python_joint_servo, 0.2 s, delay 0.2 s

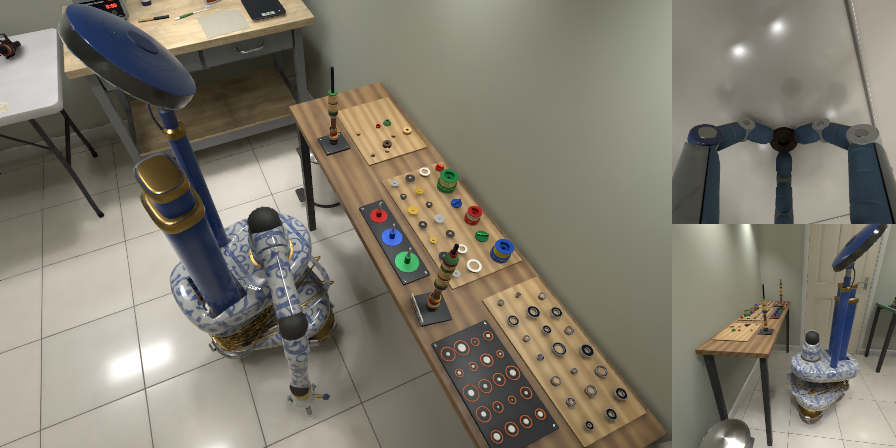R joints 110 105 -6 64 30 13 26, -114 -376 1, 0 0 -100, -96 -28 0, 27, tips 0 -22 131, 18 10 131, -19 11 131. Torso joints 122. Base. Camera -251 -774 1760, 37 46 -81, 77 -63 -1
arm.servo_j([1.920, 1.830, -0.113, 1.119, 0.519, 0.222, 0.455])
arm.gripper.move(0.027)
arm.move_thumb(0.000, -0.022, 0.131)
arm.move_index(0.018, 0.010, 0.131)
arm.move_middle(-0.019, 0.011, 0.131)
torso.move(0.122)
base.move(0.000, 0.000, 0.000)

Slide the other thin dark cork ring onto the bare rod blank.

arm.servo_j([1.921, 1.817, -0.110, 1.136, 0.518, 0.218, 0.452])
arm.gripper.move(0.011)
arm.move_thumb(0.000, -0.019, 0.131)
arm.move_index(0.016, 0.009, 0.130)
arm.move_middle(-0.016, 0.009, 0.130)
